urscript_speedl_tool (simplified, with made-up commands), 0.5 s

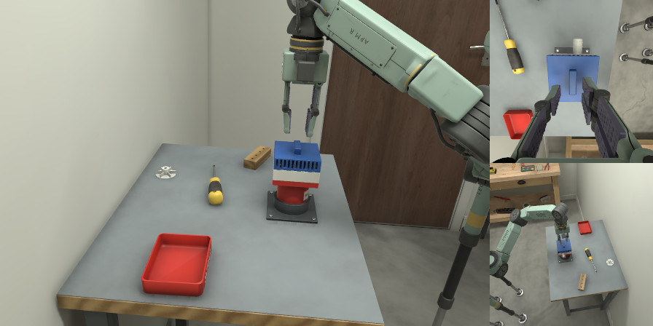R 121 273 768, 0 100 0, 100 0 -7, 32. Base. Camera 473, 2 43 90, 100 -4 0

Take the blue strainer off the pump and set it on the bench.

speedl(in_tool([0.001, 0.005, 0.071, 0.00, 0.00, 0.02]), a=5)
rq_move(186)
set_base([0.000, 0.000, 0.000])
